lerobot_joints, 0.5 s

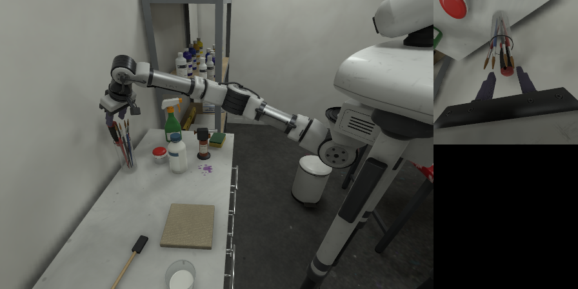R joints -19 103 -76 47 -112 87 -141, 828 488 1104, 49 17 -86, -41 91 -5, 46. Torso joints 610. Camera 55 643 1463, 64 -53 -56, -63 -78 1
{"j1.pos": -19.3, "j2.pos": 103.1, "j3.pos": -76.4, "j4.pos": 46.7, "j5.pos": -112.3, "j6.pos": 87.2, "j7.pos": -140.6, "grip.pos": 42, "t1.pos": 609.5}

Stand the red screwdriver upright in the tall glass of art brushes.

{"j1.pos": -5.0, "j2.pos": 104.9, "j3.pos": -68.6, "j4.pos": 73.4, "j5.pos": -112.4, "j6.pos": 87.4, "j7.pos": -130.3, "grip.pos": 64, "t1.pos": 609.6}
